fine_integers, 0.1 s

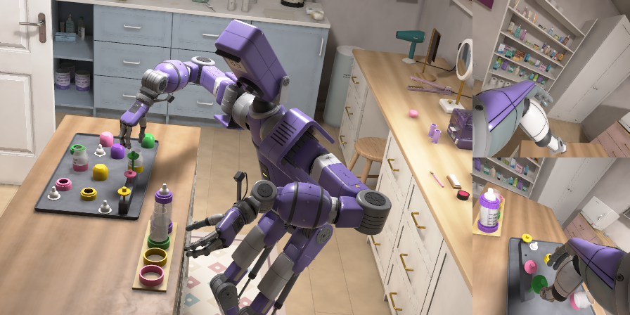R 385 -317 173, 0 0 -100, 93 37 0, 44, tips 15 17 125, 24 76 125, 6 77 125, -10 40 66. L 512 380 258, 82 -40 -42, -44 -90 0, 80, tips 15 1 124, 24 -95 126, 6 -94 126, -10 -40 66. Base. Camera 1128 1507 1155, -48 -75 -46, -86 49 10
38453,-31699,17297,-17614,-25958,1,4449,1507,1680,12454,2361,7582,12538,645,7676,12517,-995,4037,6583,51224,38036,25760,24019,-5517,15297,8024,1484,74,12425,2411,-9479,12551,632,-9421,12562,-987,-4037,6563,0,0,0

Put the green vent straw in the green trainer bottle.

38453,-31699,16397,-17614,-25957,1,3475,1507,2180,12454,2361,7082,12538,645,7176,12517,-993,4036,6576,51200,38066,25748,24018,-5516,15297,8038,1488,66,12427,2414,-9538,12526,630,-9488,12541,-1001,-4042,6496,-2,21,0
